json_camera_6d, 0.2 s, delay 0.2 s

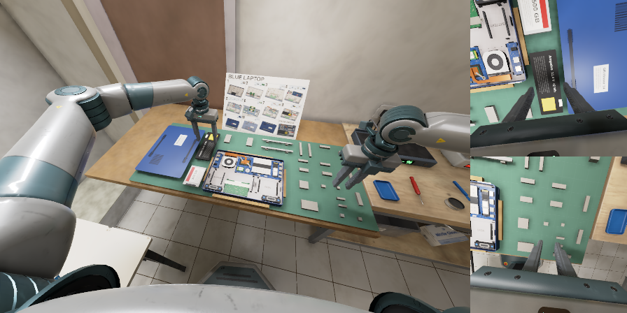R 378 97 553, 0 65 76, 98 16 -14, 31. L -140 -85 781, 0 66 75, -98 -16 14, 76. Base. Camera 601, 0 -65 -76
{"right": {"position": [0.378, 0.097, 0.553], "rotation": [0.215, -0.740, 0.637, 0.977, 0.164, -0.139], "gripper": 0.031}, "left": {"position": [-0.140, -0.085, 0.781], "rotation": [-0.214, 0.737, -0.641, -0.977, -0.159, 0.143], "gripper": 0.076}, "base": [0.000, 0.000, 0.000]}

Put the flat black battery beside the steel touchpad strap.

{"right": {"position": [0.377, 0.097, 0.553], "rotation": [0.216, -0.740, 0.637, 0.976, 0.164, -0.140], "gripper": 0.031}, "left": {"position": [-0.139, -0.080, 0.786], "rotation": [-0.215, 0.740, -0.637, -0.976, -0.160, 0.145], "gripper": 0.076}, "base": [0.000, 0.000, 0.000]}
